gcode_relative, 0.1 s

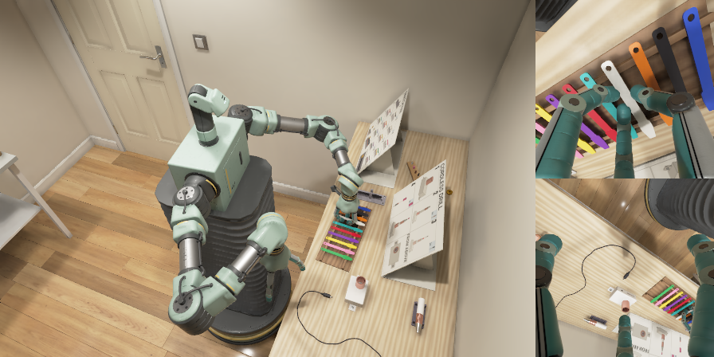R 343 -303 1067, 0 0 -100, 0 100 0, 142, tips 0 -82 147, 71 41 147, -71 41 147. L 504 137 829, 0 0 -100, 16 99 0, 15, tips 0 16 147, 12 -8 146, -13 -9 146. Base. Camera 560 -822 2101, -26 63 -73, 95 30 -8

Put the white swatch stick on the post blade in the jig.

T2 G91 G1 X2.0 Y7.6 Z12.8 A-0.2 B0.0 C0.2 S0.2
